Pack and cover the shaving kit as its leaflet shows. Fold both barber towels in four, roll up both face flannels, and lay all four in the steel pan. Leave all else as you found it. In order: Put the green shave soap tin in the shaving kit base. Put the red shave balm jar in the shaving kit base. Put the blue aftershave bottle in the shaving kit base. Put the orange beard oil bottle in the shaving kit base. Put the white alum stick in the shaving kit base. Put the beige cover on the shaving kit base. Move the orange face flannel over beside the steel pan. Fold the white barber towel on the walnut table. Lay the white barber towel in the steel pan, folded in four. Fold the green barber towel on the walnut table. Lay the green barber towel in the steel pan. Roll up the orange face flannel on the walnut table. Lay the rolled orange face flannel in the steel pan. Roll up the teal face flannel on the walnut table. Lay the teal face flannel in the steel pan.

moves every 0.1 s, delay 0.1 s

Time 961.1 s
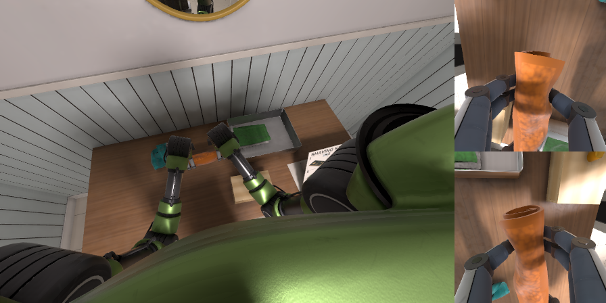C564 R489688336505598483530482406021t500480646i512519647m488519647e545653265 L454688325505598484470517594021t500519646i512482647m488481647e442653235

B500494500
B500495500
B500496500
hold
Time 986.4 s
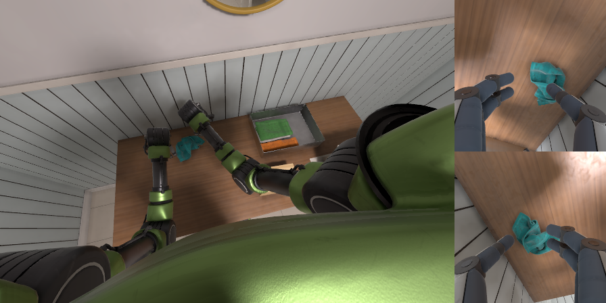C564 R462686374500600500497500400046t500468645i512531647m488532647e519644293 L425686342500600500445500584047t500532646i512469647m488469647e441652244

R501532499e500527500 L501532499e500528500
R501533499e500528500 L501534499e500529500
R501532499e500529500 L501531499e500529500
R501529499e500529501 L501529499e500529501
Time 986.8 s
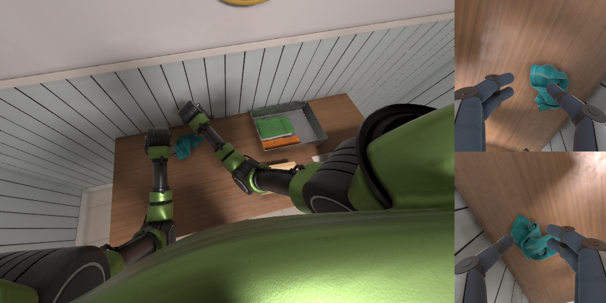C564 R463687374500600500497500400046t500468645i512531647m488532647e520644293 L426687342500600500445500584047t500532646i512469647m488469647e441652243

R501528499e499529501 L501528499e500529502
R501528499e499529501 L501528499e500529502
R500528499e499528501 L501528499e500529502
R500525499e499528502 L500525499e500528502
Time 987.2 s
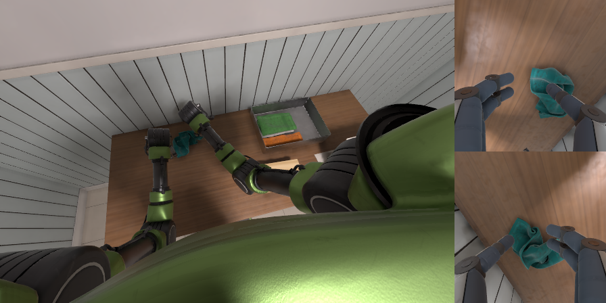C564 R463687374500600500497500400046t500468645i512531647m488532647e520644293 L426687342500600500445500584047t500532646i512469647m488469647e441652243

R500519499e498526502 L500519499e500526503
hold
hold
R501501499
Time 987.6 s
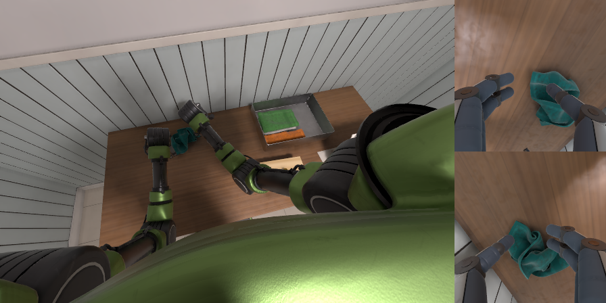C564 R462685374500600500497500400046t500468645i512531647m488532647e519644293 L425685342500600500445500584046t500532646i512469647m488469647e441652244

hold
hold
R501500500 L499501498500499500500
R500499500 L497501497500498500500t500501500m500499500
R498498501 L491501494500495500500
